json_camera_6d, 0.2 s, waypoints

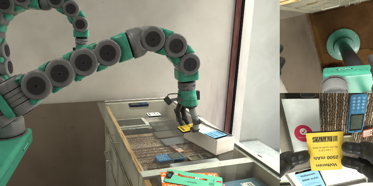R 172 125 941, 9 95 30, -30 -26 92, 43, tips 0 -31 130, 12 28 131, -12 28 131. L -278 -89 1288, -1 97 24, 1 24 -97, 126, tips 0 75 145, 12 -74 147, -12 -74 147. Camera 1361, 1 -97 -24
{"right": {"position": [0.172, 0.125, 0.941], "rotation": [-0.949, 0.169, -0.267, -0.304, -0.258, 0.917], "gripper": 0.043, "thumb": [0.000, -0.031, 0.130], "index": [0.012, 0.028, 0.131], "middle": [-0.012, 0.028, 0.131]}, "left": {"position": [-0.278, -0.089, 1.288], "rotation": [1.000, 0.009, 0.010, 0.008, 0.236, -0.972], "gripper": 0.126, "thumb": [0.000, 0.075, 0.145], "index": [0.012, -0.074, 0.147], "middle": [-0.012, -0.074, 0.147]}}

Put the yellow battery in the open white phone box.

{"right": {"position": [0.197, 0.103, 0.961], "rotation": [-0.898, 0.269, -0.347, -0.412, -0.240, 0.879], "gripper": 0.028, "thumb": [0.000, -0.023, 0.127], "index": [0.012, 0.021, 0.129], "middle": [-0.012, 0.021, 0.129]}, "left": {"position": [-0.278, -0.089, 1.288], "rotation": [1.000, 0.009, 0.010, 0.008, 0.236, -0.972], "gripper": 0.126, "thumb": [0.000, 0.075, 0.145], "index": [0.012, -0.074, 0.147], "middle": [-0.012, -0.074, 0.147]}}
